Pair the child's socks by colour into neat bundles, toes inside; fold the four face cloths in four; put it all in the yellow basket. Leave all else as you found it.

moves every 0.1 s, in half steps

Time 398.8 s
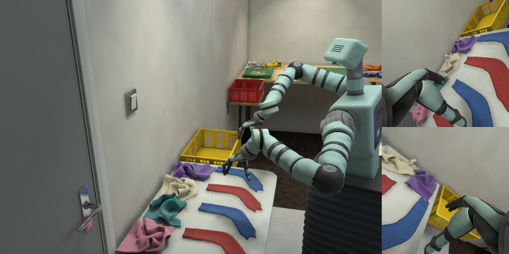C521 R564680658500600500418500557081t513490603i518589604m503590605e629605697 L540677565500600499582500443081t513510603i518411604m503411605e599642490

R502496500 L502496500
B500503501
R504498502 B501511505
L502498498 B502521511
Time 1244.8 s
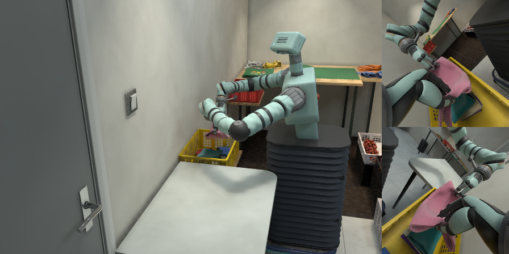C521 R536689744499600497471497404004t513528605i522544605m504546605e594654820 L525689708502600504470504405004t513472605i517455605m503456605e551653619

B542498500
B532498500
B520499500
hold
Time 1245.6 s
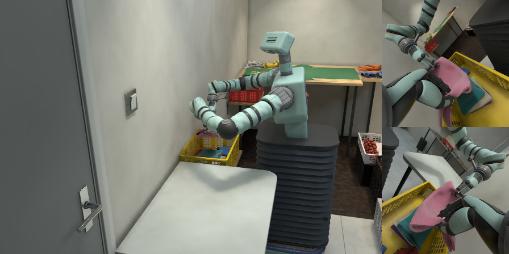C521 R526688748499600497471497404004t513528605i522544605m504546605e580654825 L515688712501600504470504405004t513472605i517455605m503456605e537653624

hold
hold
hold
R506506497
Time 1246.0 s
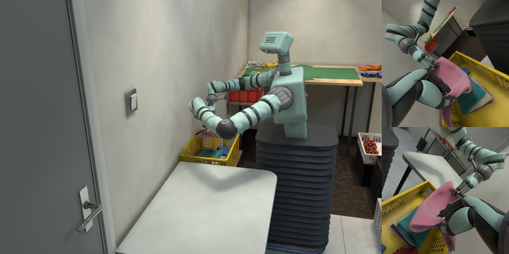C521 R526688748499600497471497404004t513528605i522544605m504546605e579654825 L515688712501600504470504405004t513472605i517455605m503456605e537653624

R502520496 L504498498
R499532494 L502500498
R499542492 L502502498
R501548488 L504506500500498502500
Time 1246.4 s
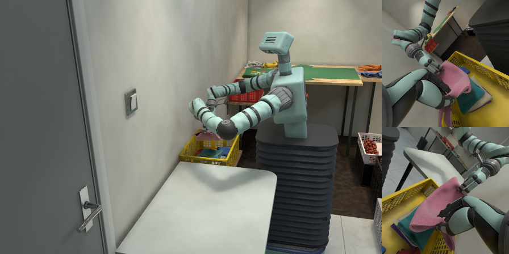C521 R525697746499600497471497404004t513528605i522544605m504546605e580658823 L515689711501600504471504404004t513472605i517455605m503456605e537653624

R501552488 L506506499
R501552488 L506508499
R499552488 L506512501
R499554488500498502500 L504514504
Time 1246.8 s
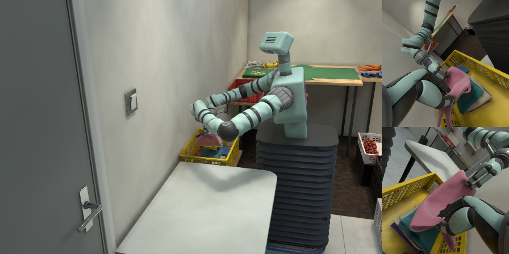C521 R525710743499600497471497404004t513528605i522544605m504546605e581666819 L516692711501600504471504404004t513472605i517455605m503456605e538654623

R499554488 L505518508
R499554486 L507522507
R498552484 L506522503
R502552482 L504522498
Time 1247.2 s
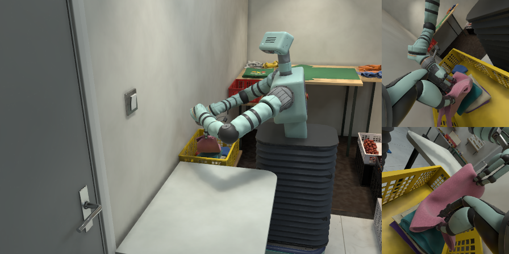C521 R524722740499600497472497404004t513528605i522544605m504546605e582673814 L516698712501600504471504404004t513472605i517455605m503456605e539658624

R504548479 L506524495
R504534483 L506530497
R503518492 L504534502
R502508498 L505532506
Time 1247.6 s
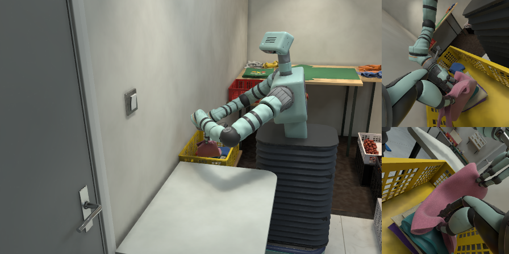C521 R524730736498600497472497404004t513528605i522544605m504546605e582677810 L517705712501600504471504404004t513472605i517455605m503456605e540662624

R502502500 L503526506
L502514504
hold
hold
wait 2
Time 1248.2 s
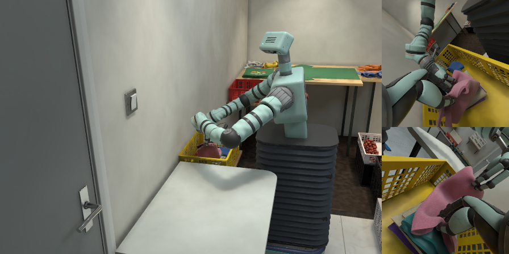C521 R524730736498600497472497404004t513528605i522544605m504546605e582678810 L517708712501600504471504404004t513472605i517455605m503456605e541664625

hold
L502496502
R502498500
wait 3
R502496504t502521492i495490496m500495498 L502496502
R503496508t501508497i496500499m500504500
R503498508t500492499i497514500m500514500 L502498504
